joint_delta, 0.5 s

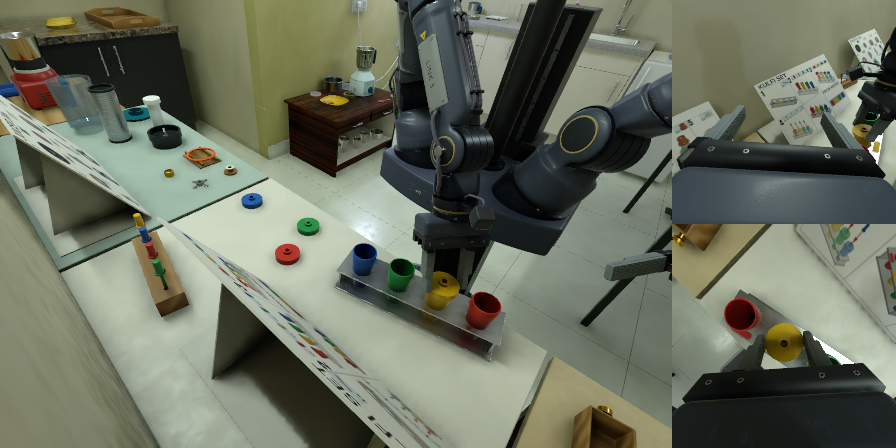R joints -37 50 3 103 -38 22 19, 422 123 905, 23 28 -93, 79 -62 1, 54. L joints 51 16 -2 119 83 76 8, 435 341 1078, 82 -57 -7, -56 -75 -35, 110. Torso joints 533. Base. Camera 830 218 1329, -58 -50 -64, -68 73 5

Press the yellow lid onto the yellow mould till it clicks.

R503499504497504512495514 L500498500501500500501500
